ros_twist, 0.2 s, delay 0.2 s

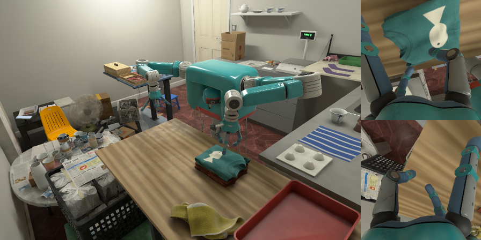R 334 -241 146, 0 -1 -100, 26 97 -1, 30, tips 0 -22 124, 90 0 114, 0 21 123, -96 0 109. L 345 366 172, 1 -10 -100, 52 -85 9, 44, tips 0 28 123, 98 0 107, 0 -30 123, -98 0 106. Base. Camera 1027 943 760, -53 -71 -46, -78 62 -7

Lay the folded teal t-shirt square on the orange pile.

right_twist: {linear: {x: 0.000, y: 0.000, z: 0.000}, angular: {x: 0.00, y: 0.00, z: 0.00}}
right_gripper: {position: 0.030}
right_thumb: {thumb_x: 0.000, thumb_y: 0.000, thumb_z: 0.000}
right_index: {index_x: 0.000, index_y: 0.000, index_z: 0.000}
right_middle: {middle_x: 0.000, middle_y: 0.000, middle_z: 0.000}
right_ring: {ring_x: 0.000, ring_y: 0.000, ring_z: 0.000}
left_twist: {linear: {x: -0.024, y: 0.062, z: -0.020}, angular: {x: 0.05, y: 0.05, z: 0.64}}
left_gripper: {position: 0.045}
left_thumb: {thumb_x: 0.000, thumb_y: 0.000, thumb_z: 0.000}
left_index: {index_x: 0.000, index_y: 0.000, index_z: 0.000}
left_middle: {middle_x: 0.000, middle_y: 0.000, middle_z: 0.000}
left_ring: {ring_x: 0.000, ring_y: 0.000, ring_z: 0.000}
cmd_vel: {linear: {x: 0.000, y: 0.000}, angular: {z: 0.00}}
